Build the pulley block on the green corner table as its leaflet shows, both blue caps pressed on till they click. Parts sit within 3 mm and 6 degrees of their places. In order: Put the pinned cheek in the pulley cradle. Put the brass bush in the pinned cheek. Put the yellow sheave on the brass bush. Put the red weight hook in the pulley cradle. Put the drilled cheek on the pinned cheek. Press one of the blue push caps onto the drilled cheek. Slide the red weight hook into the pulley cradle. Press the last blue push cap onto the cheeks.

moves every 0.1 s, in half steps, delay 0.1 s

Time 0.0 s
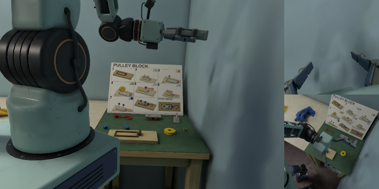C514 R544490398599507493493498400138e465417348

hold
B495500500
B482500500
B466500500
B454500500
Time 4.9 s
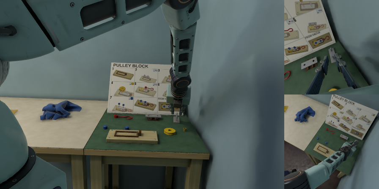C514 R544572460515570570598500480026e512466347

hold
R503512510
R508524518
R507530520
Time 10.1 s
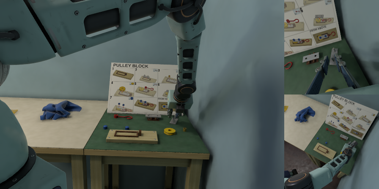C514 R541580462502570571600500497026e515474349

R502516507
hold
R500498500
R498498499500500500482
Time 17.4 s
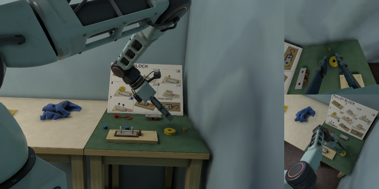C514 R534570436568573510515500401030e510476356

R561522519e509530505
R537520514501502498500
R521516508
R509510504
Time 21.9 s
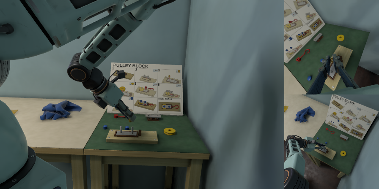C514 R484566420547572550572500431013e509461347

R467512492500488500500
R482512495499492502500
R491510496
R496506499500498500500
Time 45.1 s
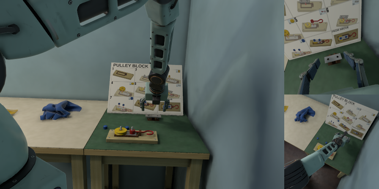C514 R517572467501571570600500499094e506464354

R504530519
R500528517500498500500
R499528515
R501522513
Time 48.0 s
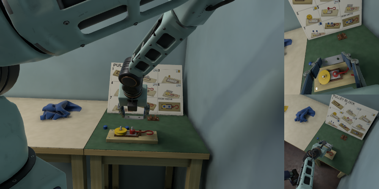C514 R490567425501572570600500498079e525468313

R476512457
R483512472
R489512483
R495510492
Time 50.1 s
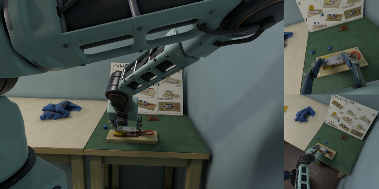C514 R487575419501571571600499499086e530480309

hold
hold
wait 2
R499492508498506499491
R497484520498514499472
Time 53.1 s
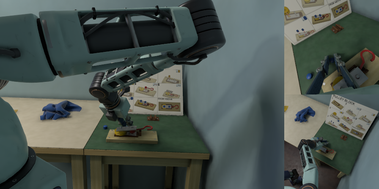C514 R486583439525575561592500462018e524491341

hold
hold
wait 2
R500482500
R500462500
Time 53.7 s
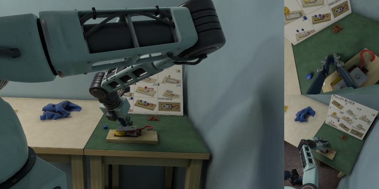C514 R486580439525575561592500462017e524489341

R498442493e498456482
R496432483e497450475
R490440458498504499500e499450470
R483458438498506499500e502462467
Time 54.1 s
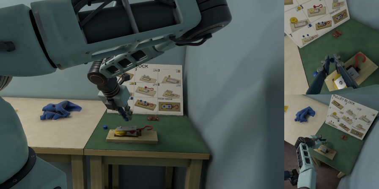C514 R484568435526575561592500461017e523479336

R482482433500506500500
R487502439
R490510458499504502500
R495512474
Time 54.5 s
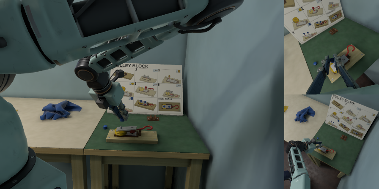C514 R481567421528575560591501458017e524476331

R497512486498502499500
R497510492
Re503510503
hold
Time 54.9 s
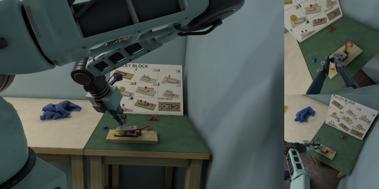C514 R480568420528575559590500457017e525477331

hold
hold
hold
R503504499
R501510496
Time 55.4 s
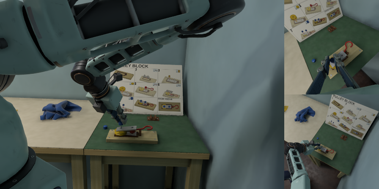C514 R481569420528575559590500457017e525478331

R501512498
R500510500
R500510500
R500512500
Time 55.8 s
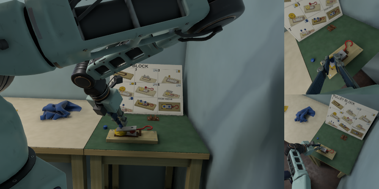C514 R481571419528575559590500457017e525479332

R500512500
R500512500
R500514500
R500516500
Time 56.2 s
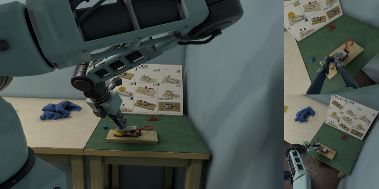C514 R481572420529574560590499457017e525481333

hold
R500510500
R500506500
R500502500
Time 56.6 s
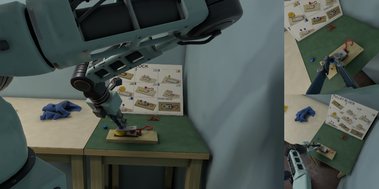C514 R481572420529575560590500457017e525480333

hold
R500502500
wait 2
R500500500
R501496498e502502494
hold
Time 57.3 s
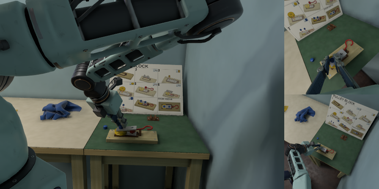C514 R481572420528575559590500457017e525480332

R500502500
R499510502
R500512500
R500516500
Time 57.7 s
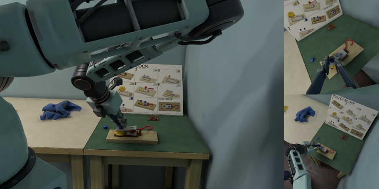C514 R481572419529575560590500457017e525481332

R500520500
hold
R500520500
R500516500
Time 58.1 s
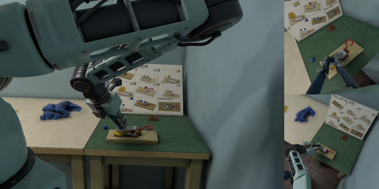C514 R481572419529574560590499457018e525481333

R500510500
R500506500
R500500500
hold
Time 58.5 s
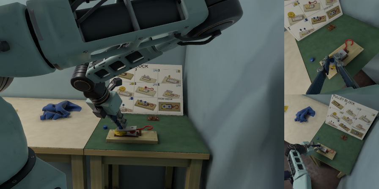C514 R481572419529575560590500457017e525480333

hold
R500500500500500500511
hold
hold
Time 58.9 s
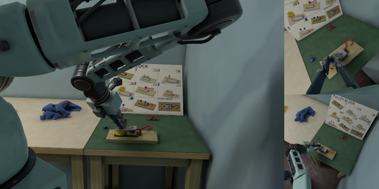C514 R481572419529575560590499457024e525480333

hold
hold
hold
R502482501e502490490
R508466501500502500505e500478483
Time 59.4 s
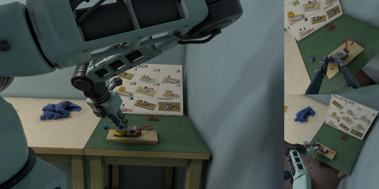C514 R481571420528575560590500457029e525479332

R525468501503510499500
R543478506503520497512
R551490507504526495500
R553498507505530493510e492512527
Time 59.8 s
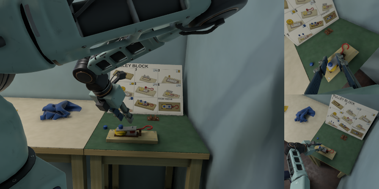C514 R489566420537573557584499446041e524476331

R553504507505534491500e496520533
R551504507505534491506e493518536
R547506505505530493500e492516531
R541510505504526495500e494518528
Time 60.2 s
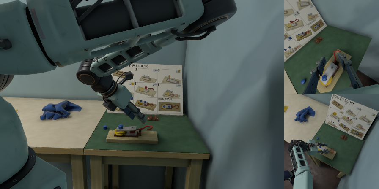C514 R500567422554569548568497427053e523480337

R529512502504520495500e492518527
R515512501501512496500e495516519
R506508500501508498500
R502506501
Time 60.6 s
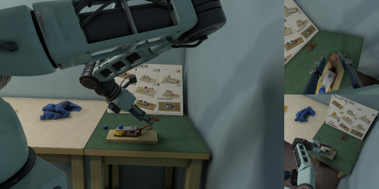C514 R504569422561567543560497420053e522483341

hold
hold
hold
R506512502
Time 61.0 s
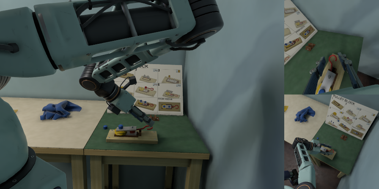C514 R504570422561567542559497419053e522483342

R511524506501500498500
R512530507
R511526506498500499500
R507514503
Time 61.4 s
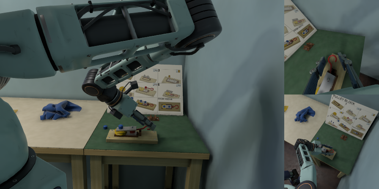C514 R507575423562566542559496419053e522486344

R502504501500500500500
R498500499
R498500499500500500480
hold
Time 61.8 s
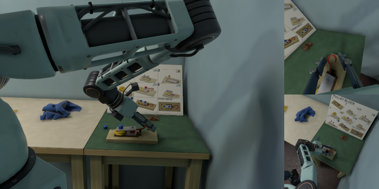C514 R507576424562566542559496419051e522487344

hold
hold
hold
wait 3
R501500498500506500500e500510504
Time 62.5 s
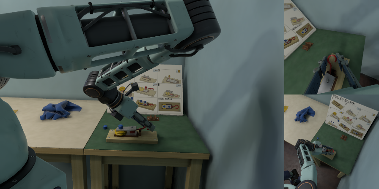C514 R507576424562566542559496419037e522487344

R503500493500514500500e494514515
R502498490500522500500e491516522
R502498488500524500500
R501500487500524500500
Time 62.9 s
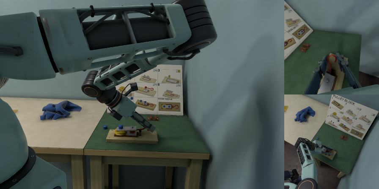C514 R507575421567566533547496412037e521490348

R501500487500524500500
R500502489500520500500e484498524
R501506496502510505500e490484509
R503508499501502509500
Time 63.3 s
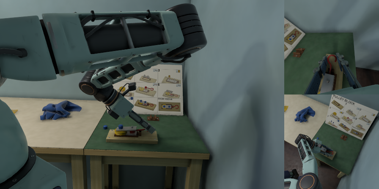C514 R508576420570567524534497406037e518489352

R503510499500500511500
R502512501503500510500
R502510501502500507500
hold
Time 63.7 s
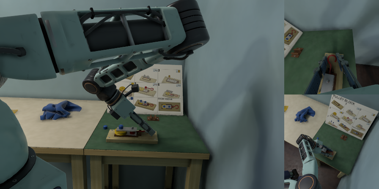C514 R508579419565572524534500406037e520489349

hold
R500500500500500500513
hold
hold
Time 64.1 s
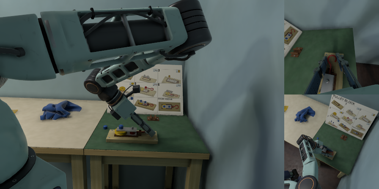C514 R508579419565572524535500406049e520489348

hold
hold
hold
R500480500
R497458501
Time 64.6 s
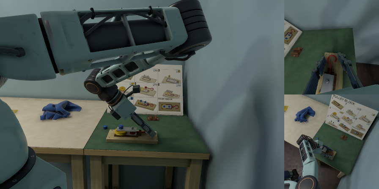C514 R508577420565572524535500406050e520488348

R486440503500498500500
R469438508500494500496e489464500
R449462517498482499500e490482509
R431492523497470501494e487494518
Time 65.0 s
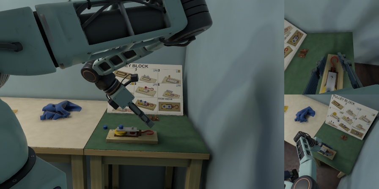C514 R503566421564572527538501408046e518481348

R422508526497466501500e484498524
R420508525499466502496e484502524
R420508525499466502500e488504521
R422508526499464502496e488504519
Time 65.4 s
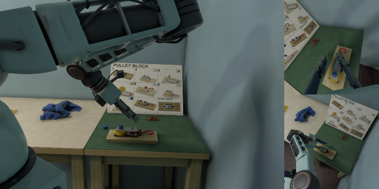C514 R486567426555573541560500420038e515481353

R422510526497464503500e488506519
R422514524497466503500e488508521
R428520522499468502500e488510521
R436522521499470502500e488514519
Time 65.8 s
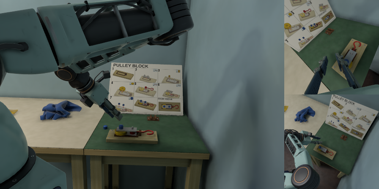C514 R467570433540574554581499441034e511483359

R453520516499476502500
R470518510499484502500
R483514504499490502500
R493508502
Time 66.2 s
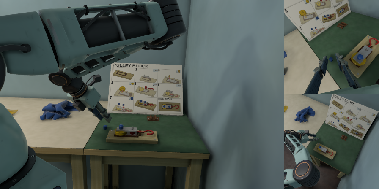C514 R459574435532575558588499453034e510485361

R497504501502498501500
hold
hold
hold
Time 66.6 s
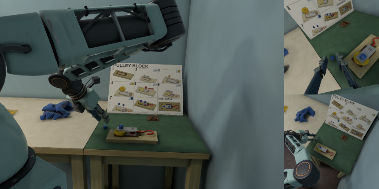C514 R459575435531575559588500453034e510485361

R504510506
R506522513497500501500
R506528517e502522505
R505528515
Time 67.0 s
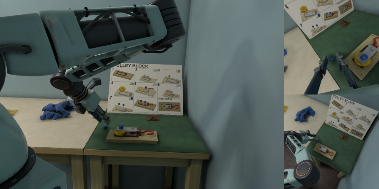C514 R460578437531575558588500453034e510488362

R505526510
R505520510
R502512505
hold
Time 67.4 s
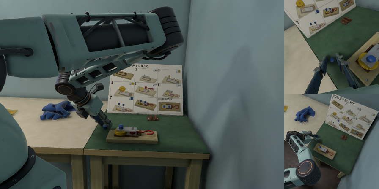C514 R461583440531576558588500453034e510491363

hold
R500500500500500500476
hold
hold
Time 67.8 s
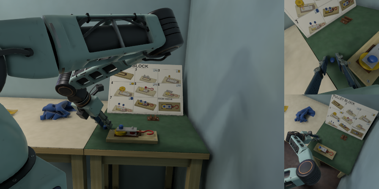C514 R461583440531576558589500453025e510491363

hold
hold
hold
R500500500500500500493
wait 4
R500480500
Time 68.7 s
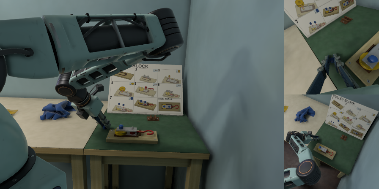C514 R461583440531576558589500453017e510491363

R503456499e505476487
R512436492e513458471
R526426482e519446456
R549442467e534448434
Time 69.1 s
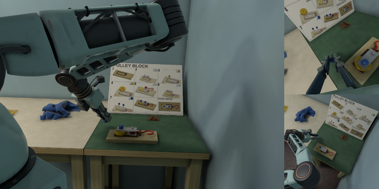C514 R464570438530575558589500454017e512482357

R571468454500502500500e541464419
R582488448e546478408
R582496448500504500500e541484409
R576502452501504498500e531488418
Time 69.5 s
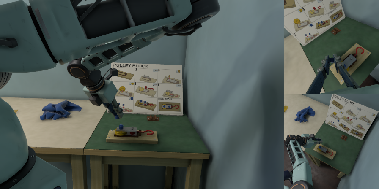C514 R481566427531575558588500452017e522476337

R565506458501504498500e522494431
R546510470
R528512483500502500500
R516512491
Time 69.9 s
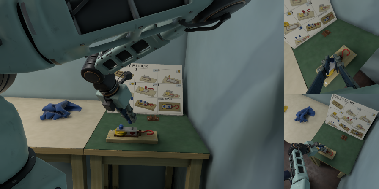C514 R491567420533575558587500451017e525475326

R508508495
R503506497
hold
hold
